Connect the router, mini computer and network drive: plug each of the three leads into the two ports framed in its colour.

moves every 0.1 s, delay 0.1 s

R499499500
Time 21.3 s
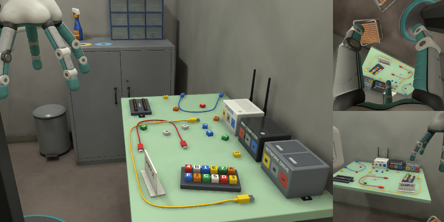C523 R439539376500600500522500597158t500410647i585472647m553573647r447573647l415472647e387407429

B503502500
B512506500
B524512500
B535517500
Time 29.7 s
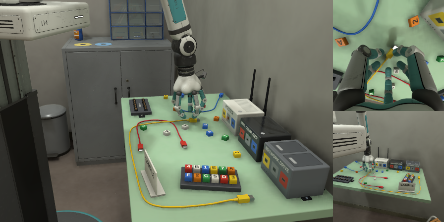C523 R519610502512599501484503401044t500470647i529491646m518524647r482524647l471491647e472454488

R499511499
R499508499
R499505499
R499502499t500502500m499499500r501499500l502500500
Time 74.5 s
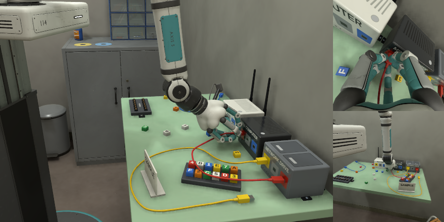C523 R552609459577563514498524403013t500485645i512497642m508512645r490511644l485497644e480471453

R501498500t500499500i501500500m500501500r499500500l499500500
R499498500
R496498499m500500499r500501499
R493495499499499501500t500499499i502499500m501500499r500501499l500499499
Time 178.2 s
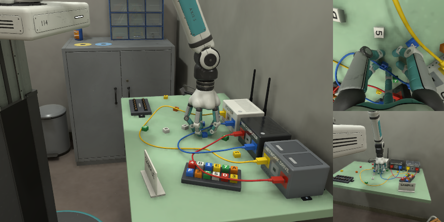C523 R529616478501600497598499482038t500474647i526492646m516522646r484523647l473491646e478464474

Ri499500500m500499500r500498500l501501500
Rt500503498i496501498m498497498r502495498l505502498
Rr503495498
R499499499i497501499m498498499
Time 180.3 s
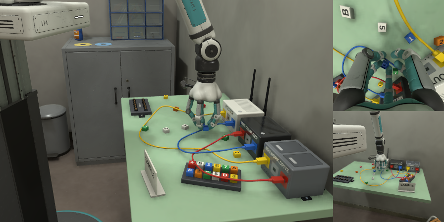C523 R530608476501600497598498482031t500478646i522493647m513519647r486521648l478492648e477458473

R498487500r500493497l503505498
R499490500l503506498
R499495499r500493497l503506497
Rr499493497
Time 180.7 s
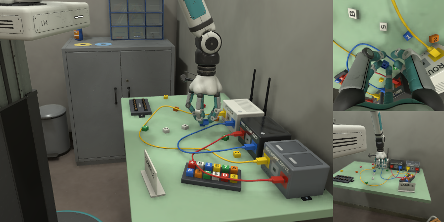C523 R530603476501600497598499482030t500478646i522493647m513519647r487520647l478491647e475454472

Rr499492497
Rl503507498
Rr499492498
Rr498491498
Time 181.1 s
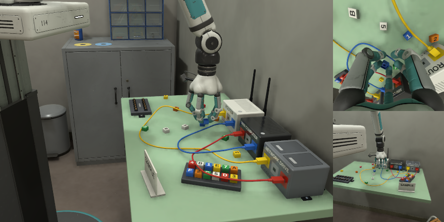C523 R530603476501600497598499482030t500478646i522493647m513519647r487520647l478491647e475454472

R499497503501500501500
R498494509503500502500r498491497l504508497
R497491517506500503500
R496489524509500504500r499490497l504509497
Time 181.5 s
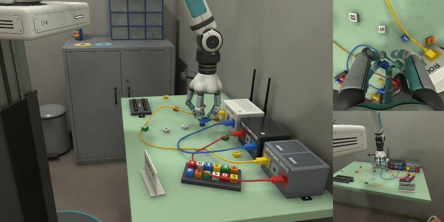C523 R529601479499600500598501482030t500478646i522493647m513519647r487520647l478491647e475453473

R495489530512500504500l504509497
R495491536514499504500
R494493539515498504500r498489497
R494495540516498504500l505510497
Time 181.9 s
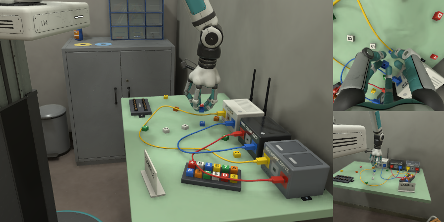C523 R527597494492598517598510484030t500478646i522493647m514519647r487520647l478492647e474452474

R493495541517498504500r498489496
R493495542518498503500
R494498539518499502500r498488496l505511497
R494503534518500501500
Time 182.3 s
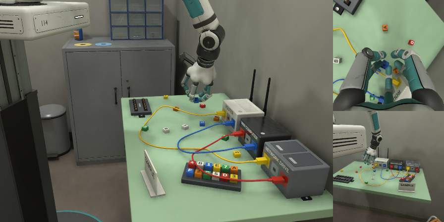C523 R525595513487590540598519491030t500478646i522493647m514519647r487519647l478491647e475455477

R495510527519502501500
R496518519519504501500
R496523513518506501500r498488496l506512496
R496523511516506500500
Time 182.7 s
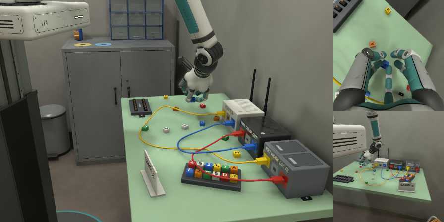C523 R523601525487576563597523493030t500478646i522493647m514519647r487519647l478492647e478464477

R497517508512505499500l506512495
R497509504507504499500r497487496
R498506501503502499500l506513495
R498509500
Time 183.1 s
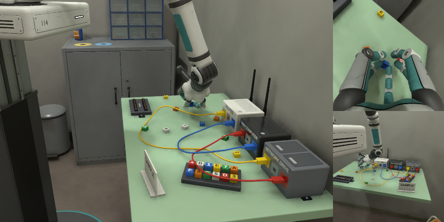C523 R523607528492566574597523490030t500478646i522493647m514519647r487520647l478492647e480475475

R499510499
R499508499r497486495l506513495
R499505499
R499503499
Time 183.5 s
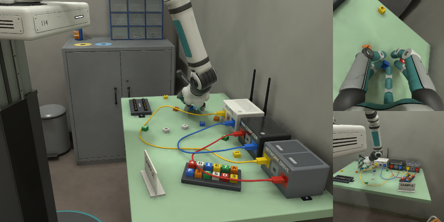C523 R523611528492566575597523490030t500478646i522493647m514519647r487520647l478492647e481479475

R499502499l506514495
R499501498499500500500r497485495
R499501497497500500500
R499501497495500499500
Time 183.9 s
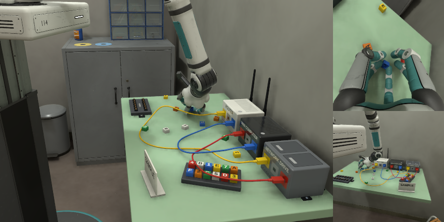C523 R523612528492567574597523489030t500478646i522493647m514519647r487519647l478492647e481480475

R499501497493500499500
R498500498491500499500l506515494
R498500498491500499500r496485495l505515495
R499500498491500499500r495484495
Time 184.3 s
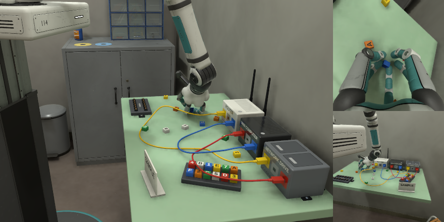C523 R523613527493575566597520487029t500478646i522493647m514519647r488519646l479492646e480476477

R499500498493500499500l505515495
R499500499496500500500
Rl504516495
R499500499r494484496l504516496
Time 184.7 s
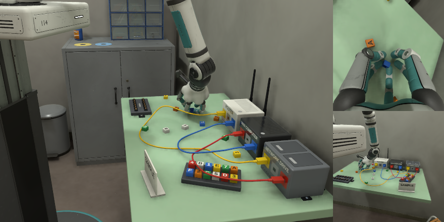C523 R523613526494580560597519485029t500478646i522493647m514519647r488519646l479492646e479473480

Rr493484496
Rr493483496l504517496
R498500500496500499500
R498501501492500499500t500498500i502499500m501501499r491485495l502516495
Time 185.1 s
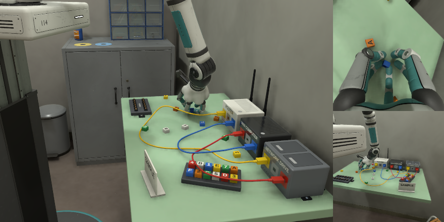C523 R523613526494580559597519485029t500478646i522493647m514519647r488519647l479492647e479473480

R498501501491500499500t500494500i505498500m503504499r488488495l498515495
R498501500491500499500t500491500i508497500m505507500r485492496l493514496
R498500500492500499500t500491500i509497500m506508500r483495496l489513497
R499499500492500499500t500494500r485496497l491512497
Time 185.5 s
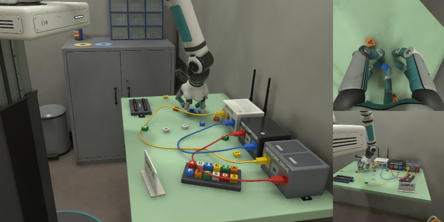C523 R523614526495588548597515483040t500471646i527491646m517523646r483520645l474493645e478470484

R498499502492500499500r488496498l493510498
R498499503491500499500r490495499l495510499
R498499505488500499500r491494499l497510499
R498499507485500499500r493494499l499509500
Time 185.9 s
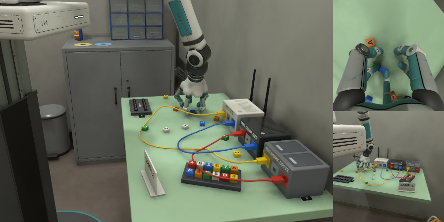C523 R523614527496593536598511481053t500466646i532490646m520527646r474524645l464496645e476467488

R497499508484500499500r496494499l501507500
R498499508484500498500r499493499l504506499
R499500507484500498500r501493499l506505499
R498500506484500498500r502493499l507504498
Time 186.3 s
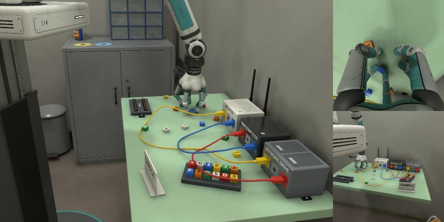C523 R522614530499599513598504480055t500466646i532490647m520528646r470525646l461497647e473466498

R498500505487500499500r503493499l508503498
R499500503492500499500r504494499l508503498
R499500500496500499500r504494499l507502498
Rr503495499l506502499
